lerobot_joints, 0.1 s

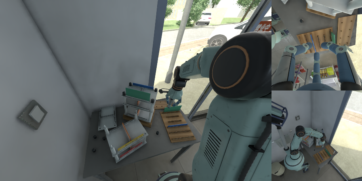R joints 26 10 110 4 53 26, 379 -186 252, 0 1 -100, 58 -82 -1, 29, tips 0 -23 146, 20 12 146, -19 11 146. Torso joints 286. Base. Camera 52 183 747, 72 -24 -65, -31 -95 0
{"j1.pos": 26.5, "j2.pos": 10.2, "j3.pos": 110.2, "j4.pos": 4.4, "j5.pos": 53.4, "j6.pos": 25.7, "grip.pos": 21, "thumb_x.pos": 0.0, "thumb_y.pos": -22.7, "thumb_z.pos": 146.3, "index_x.pos": 19.7, "index_y.pos": 11.6, "index_z.pos": 146.4, "middle_x.pos": -19.4, "middle_y.pos": 11.1, "middle_z.pos": 146.2, "t1.pos": 286.3, "forward.pos": 0.0, "left.pos": 0.0, "turn_left.pos": 0.0}

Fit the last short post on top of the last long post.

{"j1.pos": 29.4, "j2.pos": 17.4, "j3.pos": 101.6, "j4.pos": 4.3, "j5.pos": 54.5, "j6.pos": 22.9, "grip.pos": 21, "thumb_x.pos": 0.0, "thumb_y.pos": -22.8, "thumb_z.pos": 146.3, "index_x.pos": 20.2, "index_y.pos": 11.4, "index_z.pos": 146.5, "middle_x.pos": -20.0, "middle_y.pos": 11.7, "middle_z.pos": 146.4, "t1.pos": 286.3, "forward.pos": 0.0, "left.pos": 0.0, "turn_left.pos": 0.0}
